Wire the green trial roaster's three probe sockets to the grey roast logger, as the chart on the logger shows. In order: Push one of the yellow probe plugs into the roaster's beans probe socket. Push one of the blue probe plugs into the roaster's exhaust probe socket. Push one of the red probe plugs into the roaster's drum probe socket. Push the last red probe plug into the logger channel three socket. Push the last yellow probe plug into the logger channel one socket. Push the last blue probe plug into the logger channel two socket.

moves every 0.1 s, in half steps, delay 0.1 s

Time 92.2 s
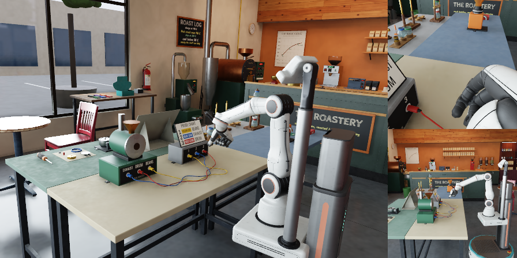C514 R536638715461584537569500572015t524541654i524593657m509562605r486557594l470555585e597552584

done
